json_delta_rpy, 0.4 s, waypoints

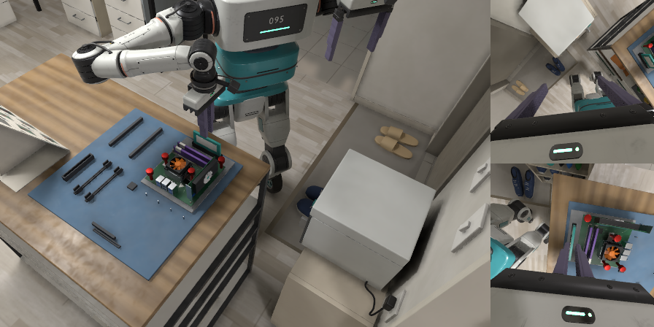R 315 -279 119, 1 0 -100, 58 -81 0, 15. L 346 136 327, 0 0 -100, 0 -100 0, 128. Base. Camera 1029 -497 903, -56 28 -78, 38 92 6

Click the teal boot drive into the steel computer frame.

{"right": {"position": {"x": 17.0, "y": -1.4, "z": 62.7}, "rotation": {"roll": -0.2, "pitch": 0.1, "yaw": 0.0}, "grip": 0.47}}
